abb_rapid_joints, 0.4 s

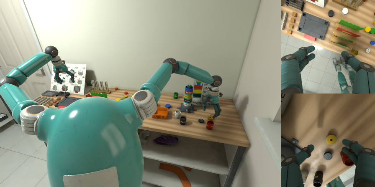R joints 113 59 125 81 68 66 -126, 231 -712 61, 0 -1 -100, -95 -30 0, 74, tips 0 -46 145, 12 45 146, -12 45 147. L joints 103 69 -55 91 -86 100 -52, 545 244 284, 25 -5 -97, -16 -99 1, 70, tips 0 44 145, 12 -43 146, -12 -43 146. Torso joints 457. Base. Camera -528 -148 708, 87 -11 -49, -16 -99 -6
T_ROB_R: MoveAbsJ [113.0,59.4,125.3,81.4,67.7,66.1,-125.6], vmax, fine, tool0;
T_ROB_R: g_MoveTo 73.7;
T_ROB_R: Set_thumb [0.0,-46.0,145.3];
T_ROB_R: Set_index [11.5,44.7,146.4];
T_ROB_R: Set_middle [-11.5,44.9,146.8];
T_ROB_L: MoveAbsJ [102.6,69.3,-55.4,91.5,-86.4,99.6,-52.3], vmax, fine, tool0;
T_ROB_L: g_MoveTo 69.7;
T_ROB_L: Set_thumb [0.0,44.0,145.5];
T_ROB_L: Set_index [11.5,-42.6,146.4];
T_ROB_L: Set_middle [-11.5,-42.8,146.3];
Set_torso [457.5];
Set_base [0.0,0.0,0.0];

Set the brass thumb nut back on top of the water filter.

T_ROB_R: MoveAbsJ [111.4,62.0,128.3,79.6,66.9,64.1,-135.8], vmax, fine, tool0;
T_ROB_R: g_MoveTo 74.3;
T_ROB_R: Set_thumb [0.0,-46.3,145.3];
T_ROB_R: Set_index [11.5,45.1,146.4];
T_ROB_R: Set_middle [-11.5,45.4,146.8];
T_ROB_L: g_MoveTo 70.2;
T_ROB_L: Set_thumb [0.0,43.7,145.6];
T_ROB_L: Set_index [11.5,-42.1,146.4];
T_ROB_L: Set_middle [-11.5,-42.3,146.4];
Set_base [0.0,-0.1,0.0];
